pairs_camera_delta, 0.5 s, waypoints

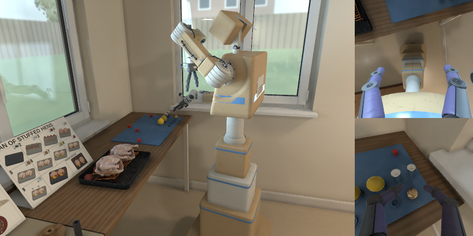R -5 -73 1997, -54 46 70, 68 -25 69, 43, tips 0 -30 146, 0 30 147. L 93 -191 1464, 3 95 32, 46 -29 84, 126, tips 0 75 146, 0 -74 147. Base. Camera 659, -3 -95 -32

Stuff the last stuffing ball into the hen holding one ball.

R: position x=+1 y=+60 z=+18 rotation rx=+0.0 ry=+0.0 rz=+0.0 grip=-1 thumb thumb_x=+0 thumb_y=+0 thumb_z=+0 index index_x=+0 index_y=+0 index_z=+0 | L: position x=+0 y=+0 z=+1 | base forward=+0 left=+0 turn_left=+0.0
